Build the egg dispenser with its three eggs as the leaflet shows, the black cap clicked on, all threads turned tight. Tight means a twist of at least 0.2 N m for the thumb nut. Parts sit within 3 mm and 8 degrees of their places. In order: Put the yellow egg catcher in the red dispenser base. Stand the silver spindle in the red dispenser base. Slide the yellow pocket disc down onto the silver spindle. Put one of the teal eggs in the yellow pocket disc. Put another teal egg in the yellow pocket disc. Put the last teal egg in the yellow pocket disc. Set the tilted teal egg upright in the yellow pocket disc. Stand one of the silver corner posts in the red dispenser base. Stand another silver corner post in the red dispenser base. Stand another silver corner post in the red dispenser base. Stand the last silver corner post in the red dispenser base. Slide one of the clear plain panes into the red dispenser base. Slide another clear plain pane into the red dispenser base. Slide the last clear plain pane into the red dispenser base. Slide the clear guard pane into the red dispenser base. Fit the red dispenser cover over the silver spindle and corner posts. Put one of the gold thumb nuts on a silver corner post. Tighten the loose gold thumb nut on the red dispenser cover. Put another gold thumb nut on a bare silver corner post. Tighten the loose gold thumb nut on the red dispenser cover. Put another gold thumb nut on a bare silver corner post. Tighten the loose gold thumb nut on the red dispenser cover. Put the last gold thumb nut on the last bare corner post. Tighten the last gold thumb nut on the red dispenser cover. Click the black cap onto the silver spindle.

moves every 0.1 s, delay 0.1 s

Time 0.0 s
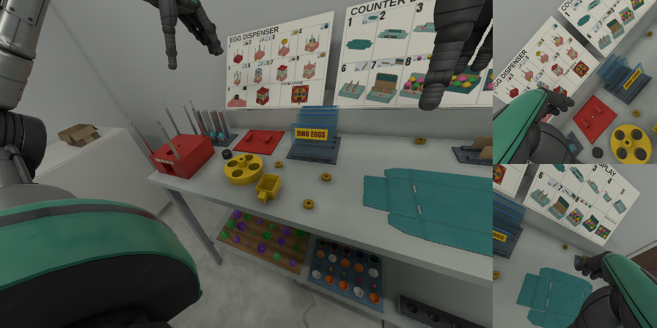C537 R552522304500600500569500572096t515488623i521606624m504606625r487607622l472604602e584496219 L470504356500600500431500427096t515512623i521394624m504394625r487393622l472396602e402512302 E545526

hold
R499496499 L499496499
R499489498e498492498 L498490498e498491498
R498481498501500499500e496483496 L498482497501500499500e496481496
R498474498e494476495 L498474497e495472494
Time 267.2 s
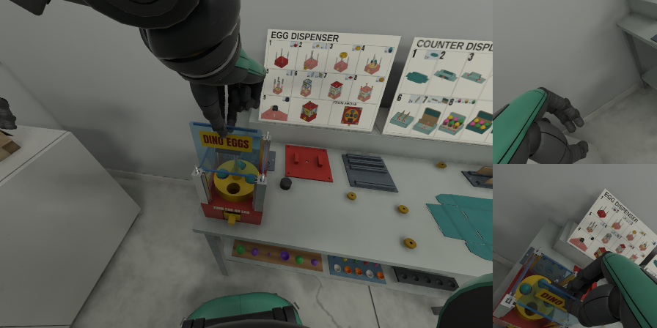C548 R490542306501600506522495597000t515540624i523552626m507553625r490543556l478542551e569484287 L381550314501600500486500401019t515470624i523436625m506436626r490460566l478461560e373526210 E494541

R500504502500498500500
R500503501
hold
hold
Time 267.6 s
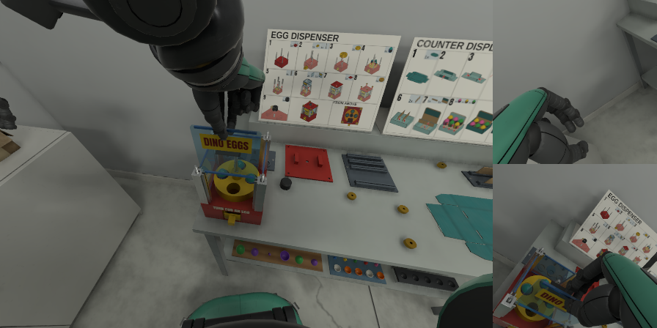C548 R490544306500600505520495598000t515540624i524552626m507553625r490543556l478542551e570485287 L381550314501600500486500401019t515470624i523436625m506436626r490460566l478461560e373526210 E494541

hold
R501502499
R501504499501500501500e501498499
R501506500e500498499
R500505500
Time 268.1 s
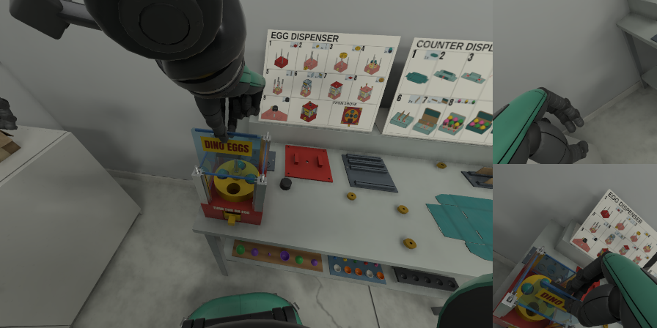C548 R490545306500600506520494598000t515540624i525552626m507553625r490543556l478542551e570486287 L381551314501600500486500401019t515470624i523436625m506436626r490460566l478461560e373526210 E494541

hold
hold
hold
R500509500
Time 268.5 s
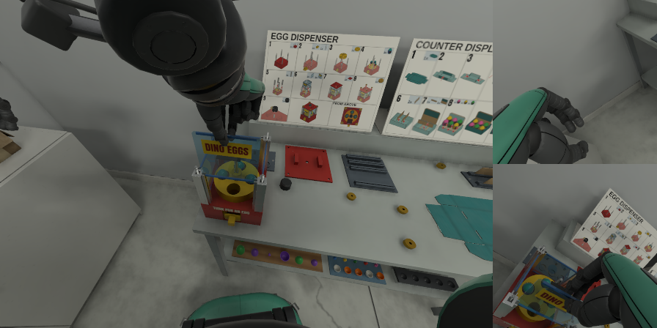C548 R490547306500600506520494598000t515540624i525552626m507553625r490543556l478542551e570486288 L381551314501600500486500401019t515470624i523436625m506436626r490460566l478461560e373526210 E494541

R500519499
R500527499
R500531499
R500534499
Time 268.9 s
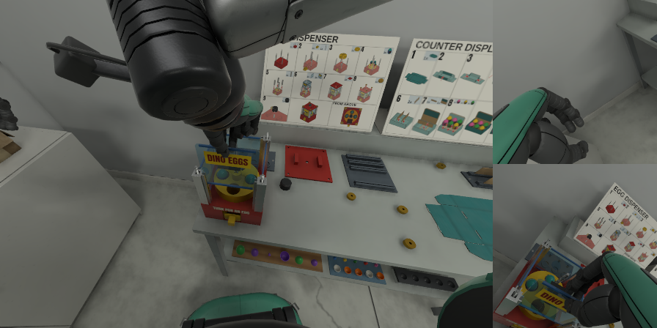C548 R490555306500600506520494598000t515540624i525552626m507553625r490543556l478542551e569488290 L381551314501600500486500401019t515470624i523436625m506436626r490460566l478461560e373526210 E494541

R500534499e490509508
R500531499e490509507
R500528499e491509507
R500522500e493508506
